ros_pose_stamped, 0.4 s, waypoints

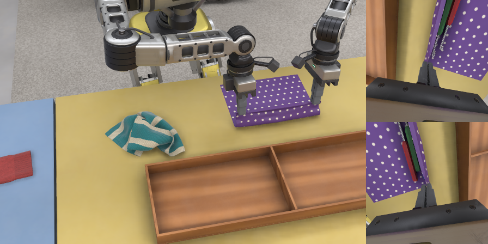R 434 26 58, 23 2 -97, 96 -16 23, 2. L 469 237 58, 22 -9 -97, -96 16 -23, 2. Base. Camera 1155 -414 973, -61 23 -76, 35 94 0
right_pose: {position: {x: 0.4335, y: 0.0261, z: 0.0576}, orientation: {x: 0.756, y: 0.644, z: 0.095, w: 0.071}}
right_gripper: {position: 0.0017}
left_pose: {position: {x: 0.4691, y: 0.2374, z: 0.0577}, orientation: {x: -0.639, y: 0.760, z: -0.105, w: 0.058}}
left_gripper: {position: 0.0017}
base: {forward: 0.0000, left: 0.0000, turn_left: 0.000}

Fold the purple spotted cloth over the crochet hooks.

right_pose: {position: {x: 0.4108, y: 0.0298, z: 0.0360}, orientation: {x: 0.743, y: 0.636, z: 0.153, w: 0.139}}
right_gripper: {position: 0.0127}
left_pose: {position: {x: 0.4461, y: 0.2404, z: 0.0353}, orientation: {x: -0.628, y: 0.750, z: -0.173, w: 0.116}}
left_gripper: {position: 0.0127}
